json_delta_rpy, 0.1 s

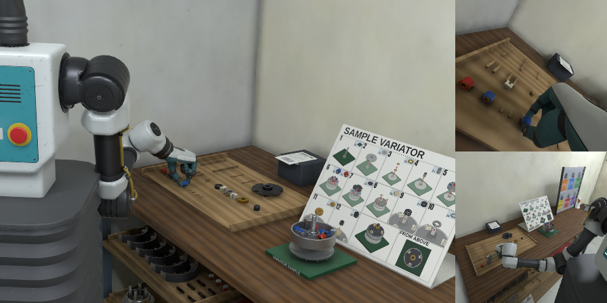R 524 -326 29, 12 -16 -98, 58 -79 20, 2, tips 16 34 124, 16 58 125, 7 45 63, -10 42 57, -22 41 51. Base. Camera -1336 -443 761, 95 0 -32, 1 -100 4

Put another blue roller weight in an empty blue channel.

{"arm": {"grip": 0.00}}
